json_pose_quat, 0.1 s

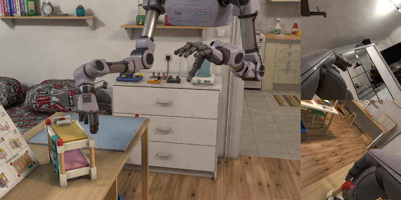R 575 -120 204, 0 0 -100, 59 81 0, 15, tips 15 31 124, 22 62 125, 5 60 125, -12 43 56, -28 40 51. L 476 232 478, 80 -27 -54, -56 -1 -83, 96, tips 15 12 123, 26 -105 124, 5 -106 125, -16 -106 122, -40 -102 103. Base. Camera 1386 816 679, -75 -60 -28, -62 78 0
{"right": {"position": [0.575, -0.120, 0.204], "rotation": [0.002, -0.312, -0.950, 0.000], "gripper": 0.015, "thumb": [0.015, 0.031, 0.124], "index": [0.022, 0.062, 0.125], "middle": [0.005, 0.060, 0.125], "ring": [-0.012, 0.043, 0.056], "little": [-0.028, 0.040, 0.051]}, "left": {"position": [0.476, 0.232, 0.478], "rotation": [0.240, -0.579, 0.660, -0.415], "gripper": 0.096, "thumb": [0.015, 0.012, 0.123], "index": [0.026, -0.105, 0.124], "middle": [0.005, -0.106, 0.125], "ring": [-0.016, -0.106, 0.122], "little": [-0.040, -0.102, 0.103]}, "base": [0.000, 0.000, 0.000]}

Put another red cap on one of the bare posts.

{"right": {"position": [0.600, -0.108, 0.211], "rotation": [0.000, -0.341, -0.940, 0.000], "gripper": 0.000, "thumb": [0.016, 0.048, 0.118], "index": [0.021, 0.053, 0.122], "middle": [0.005, 0.051, 0.122], "little": [-0.027, 0.040, 0.051]}, "left": {"position": [0.476, 0.233, 0.478], "rotation": [0.239, -0.578, 0.660, -0.415]}}
